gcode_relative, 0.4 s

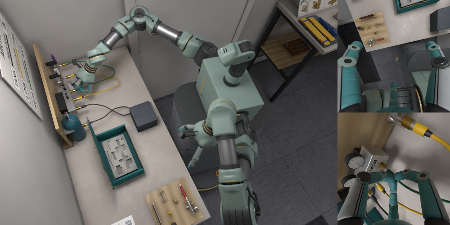R 679 -299 80, 56 11 -82, -81 -15 -57, 1, tips 0 -5 129, 9 5 134, -9 4 134. L 247 227 332, 17 1 -99, 44 -90 7, 142, tips 0 82 147, 71 -41 147, -71 -41 147. Base. Camera 474 483 1166, -17 -44 -88, -96 26 6

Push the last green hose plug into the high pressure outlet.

T1 G91 G1 X-3.7 Y-0.9 Z0.1 A0.0 B0.0 C0.0 S0.0
T2 G91 G1 X-0.3 Y0.4 Z0.1
M100 (base) 0.4 0.0 0.0
